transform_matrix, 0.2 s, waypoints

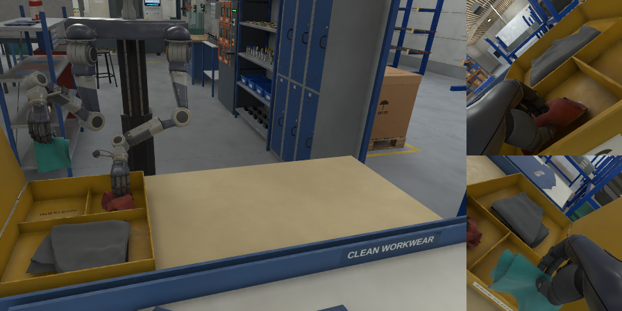R 344 -349 282, 5 1 -100, 99 14 5, 6, tips 14 39 123, 21 60 125, 4 61 125, -13 56 122, -28 57 109. L 419 -113 47, 37 -3 -93, -93 6 -37, 13, tips 17 -34 124, 21 -62 126, 4 -62 125, -13 -60 122, -28 -61 109. Base. Camera 1746 -30 809, -87 28 -41, 29 96 4
right matrix: -0.142 0.988 0.053 0.344 0.990 0.141 0.012 -0.349 0.005 0.054 -0.999 0.282; gripper: 0.006; thumb: 0.014 0.039 0.123; index: 0.021 0.060 0.125; middle: 0.004 0.061 0.125; ring: -0.013 0.056 0.122; little: -0.028 0.057 0.109
left matrix: -0.062 -0.927 0.369 0.419 -0.998 0.056 -0.027 -0.113 0.004 -0.370 -0.929 0.047; gripper: 0.013; thumb: 0.017 -0.034 0.124; index: 0.021 -0.062 0.126; middle: 0.004 -0.062 0.125; ring: -0.013 -0.060 0.122; little: -0.028 -0.061 0.109
base: 0.000 0.000 0.000

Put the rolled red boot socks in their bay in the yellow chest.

right matrix: -0.141 0.989 0.053 0.344 0.990 0.141 0.012 -0.349 0.004 0.054 -0.999 0.282; gripper: 0.000; thumb: 0.017 0.052 0.117; index: 0.021 0.051 0.122; middle: 0.005 0.056 0.123
left matrix: -0.061 -0.949 0.308 0.413 -0.998 0.058 -0.021 -0.112 0.002 -0.309 -0.951 0.046; gripper: 0.025; thumb: 0.015 -0.027 0.124; index: 0.021 -0.066 0.125; middle: 0.004 -0.067 0.126; ring: -0.013 -0.067 0.122; little: -0.028 -0.068 0.109
